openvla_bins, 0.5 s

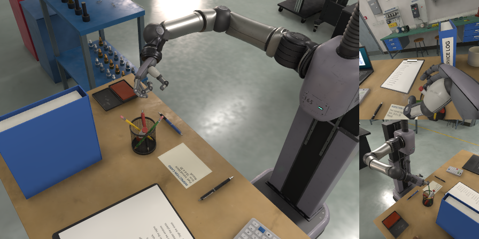R -70 -73 954, 50 86 -13, -84 45 -31, 26, tips 14 13 91, 13 66 91, 6 36 62, -8 34 55. Camera 844, 3 -70 -71

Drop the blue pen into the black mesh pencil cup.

151 140 165 181 89 160 83 128 128 128 128 128 128 128 128 128 128 128 128
